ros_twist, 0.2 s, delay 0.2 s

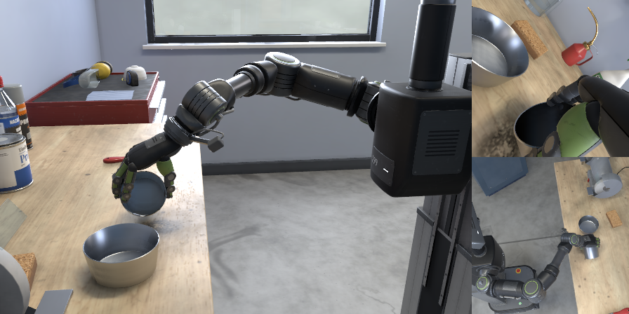R 620 31 77, 14 -10 -98, 96 26 11, 75, tips 17 1 113, 26 87 113, 6 98 114, -12 94 111, -28 86 96. Camera 520 796 435, -10 -93 -35, -99 11 0

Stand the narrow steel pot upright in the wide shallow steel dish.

twist: {linear: {x: 0.001, y: -0.008, z: 0.024}, angular: {x: 0.66, y: 0.12, z: -0.02}}
gripper: {position: 0.060}
thumb: {thumb_x: 0.000, thumb_y: 0.000, thumb_z: 0.000}
index: {index_x: 0.000, index_y: 0.000, index_z: 0.000}
middle: {middle_x: 0.000, middle_y: 0.000, middle_z: 0.000}
ring: {ring_x: 0.000, ring_y: 0.000, ring_z: 0.000}
little: {little_x: 0.000, little_y: 0.000, little_z: 0.000}
